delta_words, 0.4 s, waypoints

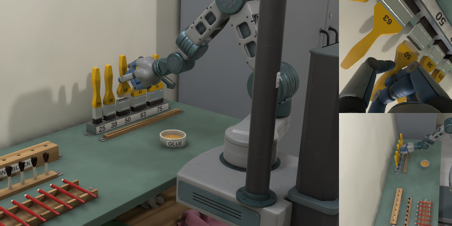R -144 444 1657, -72 38 59, -64 -1 -77, 11, tips 0 -14 158, -15 0 128, 0 16 160, 23 0 97. Base. Camera 615, 1 33 95, 100 -2 0

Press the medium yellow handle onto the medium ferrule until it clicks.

R left 6 down 4 away 4 tipaway 0 close 11t500507497i497500497m500490496r501500502 B500500500
